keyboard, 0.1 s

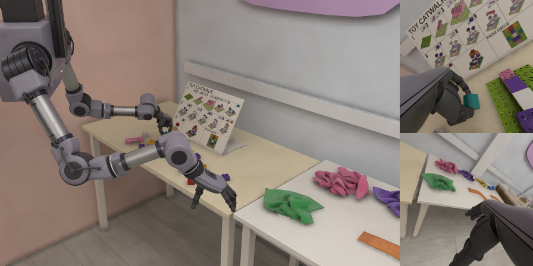R 46 714 1047, 0 100 0, 99 0 12, 96, tips 15 -12 123, 26 105 124, 5 106 125, -16 106 122, -40 102 103. L -175 866 1929, 0 100 1, -63 0 -78, 13, tips 12 -27 124, 22 -65 125, 5 -44 63, -12 -42 56, -28 -40 52. Base. Camera 910, 0 41 91, 100 -1 0

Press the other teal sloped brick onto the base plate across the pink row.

L> d6 f7 s14 x13
